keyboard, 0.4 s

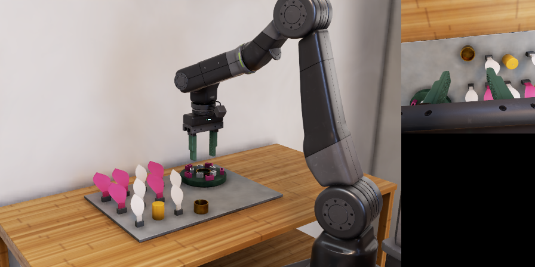R 13 434 1315, 1 100 0, -80 0 -59, 58. Base. Camera 1430, 0 27 96, 100 -1 0

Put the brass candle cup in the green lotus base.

> a3 f39 s2
